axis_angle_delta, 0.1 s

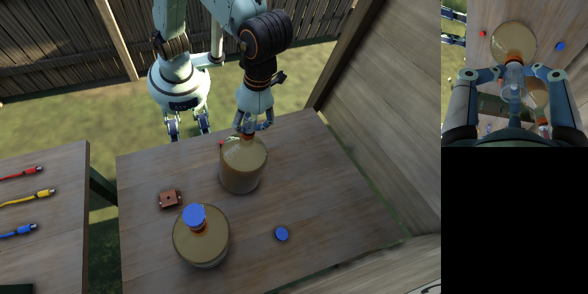R 474 170 1032, 0 2 -100, 100 -9 0, 30, tips 0 -23 143, 19 12 143, -20 13 144. Base. Camera 803 4 1497, -51 13 -85, 24 97 0

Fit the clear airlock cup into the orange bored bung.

position: 0.1 -0.1 0.1; gripper: 1.5; thumb: 0.0 2.6 -1.5; index: -3.1 -1.9 -2.4; middle: 3.1 -1.9 -2.4
